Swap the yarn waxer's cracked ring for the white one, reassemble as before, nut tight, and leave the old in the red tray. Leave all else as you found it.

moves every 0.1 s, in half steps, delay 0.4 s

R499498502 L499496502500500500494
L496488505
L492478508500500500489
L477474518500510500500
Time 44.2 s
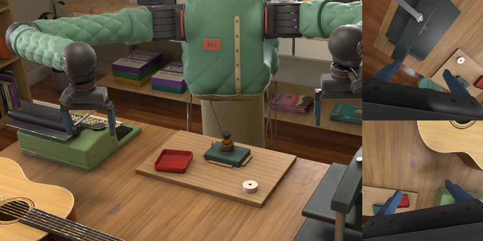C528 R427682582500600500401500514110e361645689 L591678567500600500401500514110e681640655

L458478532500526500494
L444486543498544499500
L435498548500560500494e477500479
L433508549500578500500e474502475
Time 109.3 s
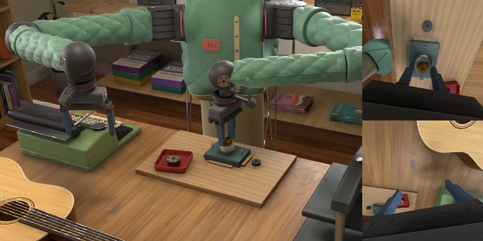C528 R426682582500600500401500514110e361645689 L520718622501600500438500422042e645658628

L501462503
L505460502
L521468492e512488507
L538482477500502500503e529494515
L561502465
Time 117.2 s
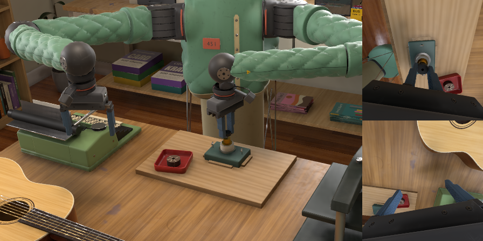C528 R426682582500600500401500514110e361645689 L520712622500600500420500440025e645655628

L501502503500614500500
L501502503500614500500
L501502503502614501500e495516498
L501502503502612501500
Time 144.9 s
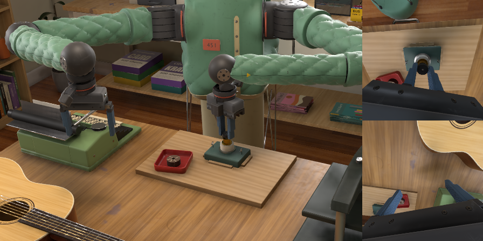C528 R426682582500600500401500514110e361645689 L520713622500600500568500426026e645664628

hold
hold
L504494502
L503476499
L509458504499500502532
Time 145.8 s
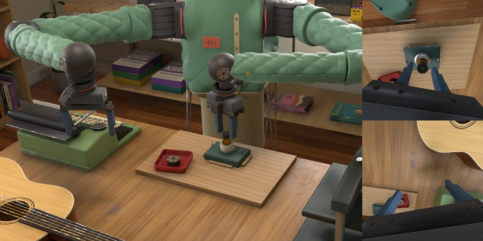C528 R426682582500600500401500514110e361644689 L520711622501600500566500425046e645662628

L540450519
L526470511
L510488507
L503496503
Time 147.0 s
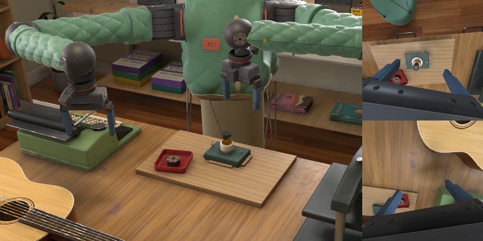C528 R426682582500600500401500514110e361645689 L532690628500600500567500425110e656652634

hold
hold
hold
hold
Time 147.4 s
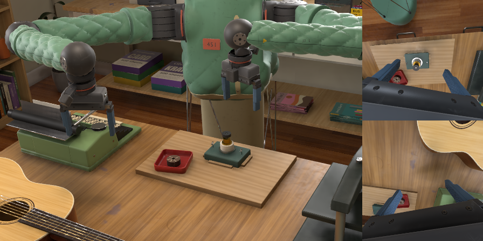C528 R426682582500600500401500514110e361645689 L532690628500600500567500425110e656652634

done
